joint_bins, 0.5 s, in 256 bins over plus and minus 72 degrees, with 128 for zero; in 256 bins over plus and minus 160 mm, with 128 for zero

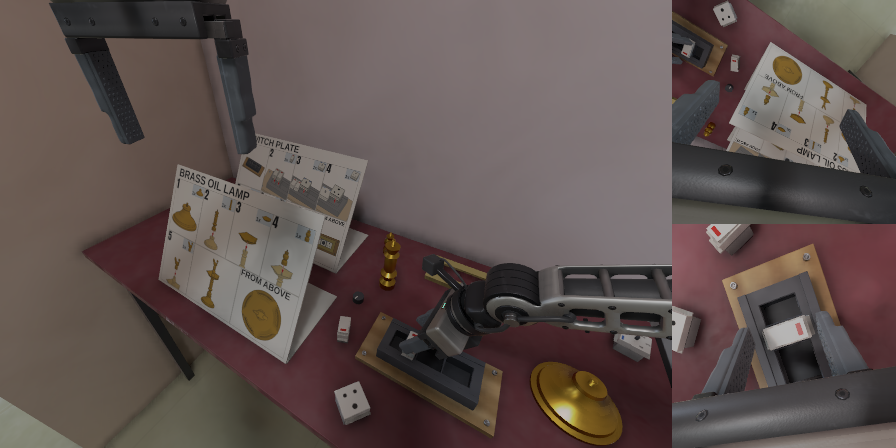R joints 91 37 -119 107 -106 35 14, 441 -63 83, 21 42 -88, 89 -45 0, 57. L joints 154 45 -119 104 135 -100 51, 345 208 460, 0 0 -100, 0 100 0, 110. Torso joints 456. Base. Head 12 36. Camera 125 18 544, 79 17 -59, 21 -98 0

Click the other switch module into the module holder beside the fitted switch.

119 104 151 121 115 183 222 157 128 128 128 128 128 128 128 255 127 128 128 128 128 128
